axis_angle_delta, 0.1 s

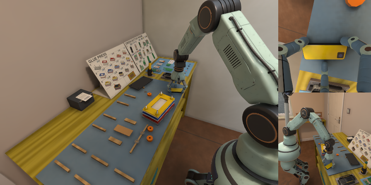R 344 -410 30, 0 0 -100, 99 -16 0, 77, tips 0 -47 147, 40 23 147, -40 23 146. Base. Camera 160 396 575, 43 -70 -58, -87 -49 -5

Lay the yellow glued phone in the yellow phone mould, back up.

position: 0.0 0.0 -0.7; rotation: -0.55 -0.83 -0.09 0.1; gripper: 7.7; thumb: 0.0 0.0 0.0; index: 0.0 0.0 0.0; middle: -0.1 0.1 0.0
base: 0.0 0.0 0.0
